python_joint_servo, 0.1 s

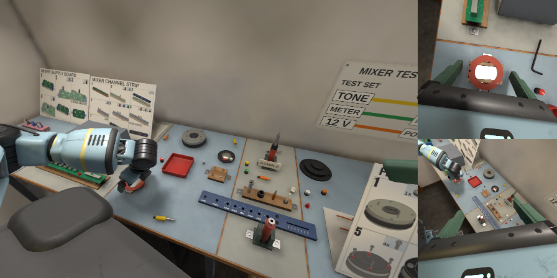R joints 108 37 -36 127 -86 88 11, 384 -76 446, 40 69 -61, 92 -29 27, 110. L joints 93 77 -96 119 54 -98 -38, 359 498 34, -6 55 -83, 100 9 -1, 104. Torso joints 452. Base. Head 30 38. Camera 161 43 539, 68 39 -62, 50 -87 0
right.servo_j([1.885, 0.647, -0.623, 2.217, -1.510, 1.534, 0.188])
right.gripper.move(0.110)
left.servo_j([1.629, 1.340, -1.684, 2.082, 0.942, -1.715, -0.655])
left.gripper.move(0.104)
torso.move(0.452)
base.move(0.000, 0.000, 0.000)
head.move(0.525, 0.663)

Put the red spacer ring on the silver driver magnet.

left.servo_j([1.611, 1.340, -1.691, 2.067, 0.926, -1.689, -0.656])
head.move(0.523, 0.663)
